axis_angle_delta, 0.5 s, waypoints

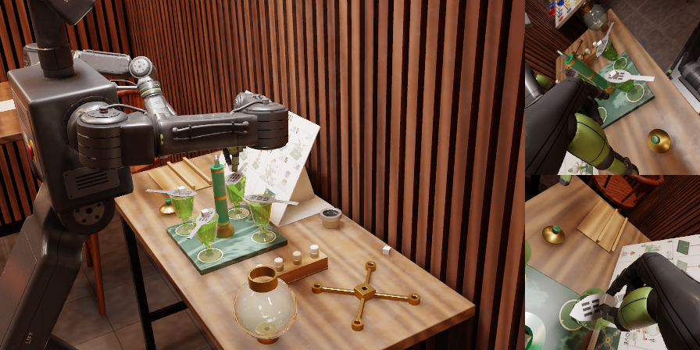R 443 118 171, 0 0 -100, 2 100 0, 4, tips 15 33 125, 16 61 126, 7 44 68, -10 41 61, -22 40 55. L 298 278 214, 0 0 -100, 0 100 0, 72, tips 15 12 123, 15 -106 124, 6 -43 74, -10 -40 66, -22 -39 59. Base. Camera -186 -1270 858, 42 80 -43, 87 -49 -7

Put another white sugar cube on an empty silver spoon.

right position: -0.2 -0.2 -1.3; rotation: -0.02 -0.82 -0.57 6.1; gripper: 0.0; thumb: 0.0 0.6 -0.1; index: 0.1 -0.5 -0.2; middle: 0.0 0.0 0.0; ring: 0.0 0.0 0.1; little: 0.0 0.0 0.0
left position: 0.0 0.0 0.0; thumb: 0.0 0.0 0.1; index: 0.0 0.0 0.0; middle: 0.0 0.0 -0.1; ring: 0.0 0.0 0.0; little: 0.0 0.0 0.0
base: 0.0 0.0 0.0
